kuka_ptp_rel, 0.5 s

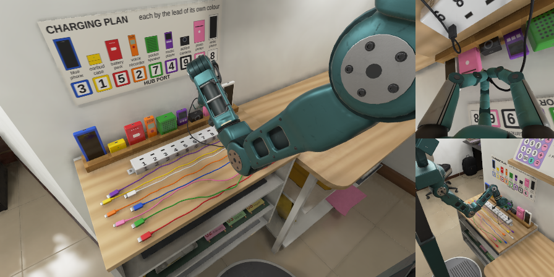R joints 3 26 98 -33 -111 -37, 607 -108 131, 68 -20 -70, 67 56 49, 2, tips 0 -3 147, 11 6 151, -11 6 151. Torso joints 692. Base. Camera 10 283 592, 61 -42 -67, -55 -83 1

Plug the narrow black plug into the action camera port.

PTP_REL {A1 7.18, A2 4.96, A3 -10.95, A4 26.91, A5 -0.46, A6 19.65}
GRIP(17.4)
SET_thumb({thumb_x 0.0, thumb_y 6.9, thumb_z -5.5})
SET_index({index_x 2.5, index_y -3.5, index_z 2.0})
SET_middle({middle_x -2.9, middle_y -2.6, middle_z 2.9})
